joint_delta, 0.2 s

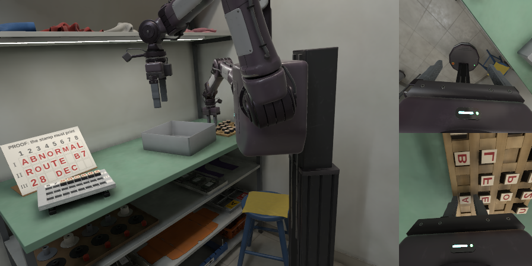R joints -44 112 -44 46 -3 61 -128, 229 -820 35, -3 1 -100, -77 63 3, 38. L joints 166 9 -124 105 -49 67 -172, 375 8 344, 0 0 -100, 0 -100 0, 110. Torso joints 668. Base. Camera 201 855 469, 7 -96 -27, -100 -5 -8

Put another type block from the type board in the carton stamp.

R495497504498502498501500 L500499501499500501500500 B500500500
